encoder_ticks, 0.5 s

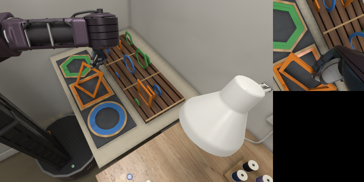R joints 95 48 -123 117 86 -65 60, 340 -167 985, -70 -8 -71, 70 9 -71, 2, tips 12 31 104, 20 45 106, 5 46 105, -9 36 47, -18 35 43. Torso joints 795. Base. Camera 78 -711 1567, 42 40 -82, 68 -73 -1
3123,2599,644,3376,3030,1303,2729,2,12,31,104,20,45,106,5,46,105,-9,36,47,-18,35,43,795,0,0,2048

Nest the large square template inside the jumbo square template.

3109,2678,635,3407,2999,1322,2841,0,13,44,99,18,39,103,5,40,102,-9,36,46,-18,35,43,795,0,0,2048
